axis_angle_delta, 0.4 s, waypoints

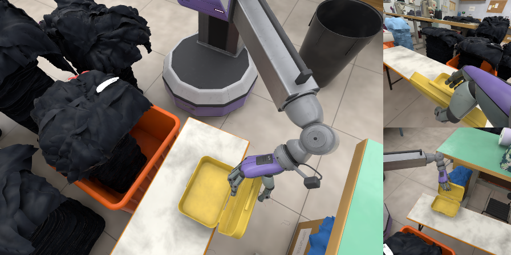R 728 506 159, 49 15 -86, 29 -96 0, 58, tips 15 11 122, 21 83 122, 4 84 123, -12 84 120, -28 85 106. Camera 887 455 764, -38 -27 -89, -52 85 -4

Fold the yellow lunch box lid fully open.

position: 0.0 0.4 0.9; rotation: 0.88 0.39 0.28 0.1; gripper: 6.5; thumb: 0.0 -0.4 0.0; index: 0.0 0.5 0.0; middle: 0.0 0.5 0.0; ring: 0.0 0.5 0.0; little: 0.0 0.4 -0.2
